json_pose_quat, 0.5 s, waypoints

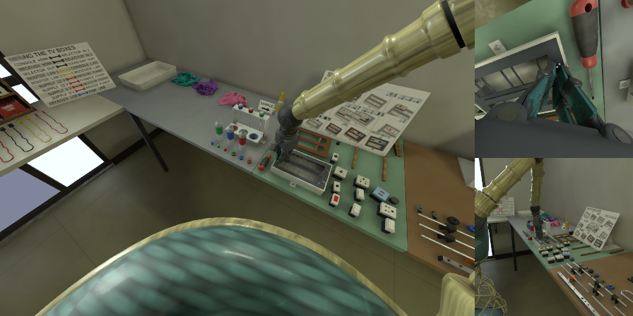R 613 -29 58, 8 -9 -99, 77 64 0, 8. Base. Camera 123 23 601, 60 20 -77, 31 -95 0
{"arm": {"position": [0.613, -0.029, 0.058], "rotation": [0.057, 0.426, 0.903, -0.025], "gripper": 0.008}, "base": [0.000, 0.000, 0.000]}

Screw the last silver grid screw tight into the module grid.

{"arm": {"position": [0.596, -0.032, 0.056], "rotation": [0.038, 0.780, 0.622, -0.055], "gripper": 0.000}}
